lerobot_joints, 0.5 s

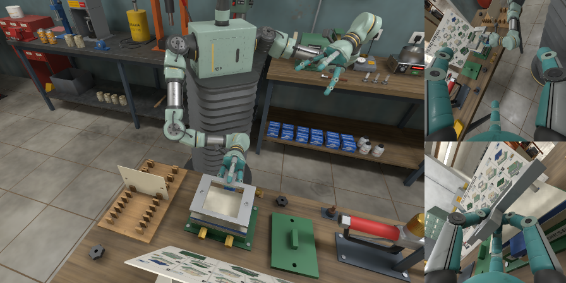R joints 46 19 -84 93 9 -136 -39, 599 -173 134, 84 -54 4, -2 -11 -99, 10, tips 0 -18 146, 4 10 141, -7 9 142. L joints 62 57 -22 111 -97 108 -148, 435 220 403, 14 -78 -61, -98 -18 0, 142, tips 0 82 147, 71 -41 147, -71 -41 147. Torso joints 397. Base. Camera 1038 -381 747, -72 24 -66, 32 95 0
{"right_j1.pos": 46.1, "right_j2.pos": 18.5, "right_j3.pos": -83.6, "right_j4.pos": 92.6, "right_j5.pos": 8.7, "right_j6.pos": -136.2, "right_j7.pos": -39.0, "right_grip.pos": 7, "right_thumb_x.pos": 0.0, "right_thumb_y.pos": -17.7, "right_thumb_z.pos": 146.3, "right_index_x.pos": 3.6, "right_index_y.pos": 9.6, "right_index_z.pos": 141.1, "right_middle_x.pos": -6.7, "right_middle_y.pos": 8.9, "right_middle_z.pos": 141.7, "left_j1.pos": 62.4, "left_j2.pos": 57.1, "left_j3.pos": -22.2, "left_j4.pos": 110.8, "left_j5.pos": -97.5, "left_j6.pos": 108.3, "left_j7.pos": -148.3, "left_grip.pos": 100, "left_thumb_x.pos": 0.0, "left_thumb_y.pos": 82.0, "left_thumb_z.pos": 146.6, "left_index_x.pos": 71.1, "left_index_y.pos": -41.0, "left_index_z.pos": 146.5, "left_middle_x.pos": -71.1, "left_middle_y.pos": -41.1, "left_middle_z.pos": 146.5, "t1.pos": 396.8, "forward.pos": 0.0, "left.pos": 0.0, "turn_left.pos": 0.0}

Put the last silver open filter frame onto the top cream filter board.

{"right_j1.pos": 44.7, "right_j2.pos": 17.8, "right_j3.pos": -72.8, "right_j4.pos": 98.2, "right_j5.pos": 25.8, "right_j6.pos": -136.6, "right_j7.pos": -45.4, "right_grip.pos": 0, "right_thumb_x.pos": 0.0, "right_thumb_y.pos": 4.7, "right_thumb_z.pos": 133.3, "right_index_x.pos": -9.3, "right_index_y.pos": -5.8, "right_index_z.pos": 129.1, "right_middle_x.pos": 9.1, "right_middle_y.pos": -5.4, "right_middle_z.pos": 128.7, "left_j1.pos": 62.2, "left_j2.pos": 57.2, "left_j3.pos": -22.2, "left_j4.pos": 110.8, "left_j5.pos": -97.4, "left_j6.pos": 108.2, "left_j7.pos": -148.3, "left_grip.pos": 100, "left_thumb_x.pos": 0.0, "left_thumb_y.pos": 82.0, "left_thumb_z.pos": 146.6, "left_index_x.pos": 71.1, "left_index_y.pos": -41.0, "left_index_z.pos": 146.5, "left_middle_x.pos": -71.1, "left_middle_y.pos": -41.1, "left_middle_z.pos": 146.5, "t1.pos": 397.7, "forward.pos": 0.2, "left.pos": 0.1, "turn_left.pos": 0.0}
